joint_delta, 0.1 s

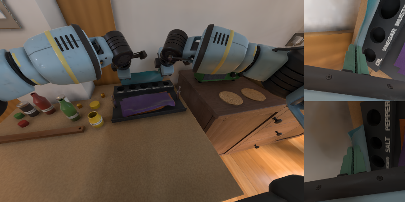R joints 138 31 -93 86 -118 69 -29, 733 -160 122, 68 0 -73, -73 0 -68, 2. L joints 140 9 -95 72 62 -72 -21, 733 18 123, 68 0 -73, -73 0 -68, 2. Torso joints 224. Base. Head -11 43. Camera 251 -17 367, 72 -15 -68, -20 -98 0

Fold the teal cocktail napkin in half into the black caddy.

R500512502533514522512498 L499513506537513477513499
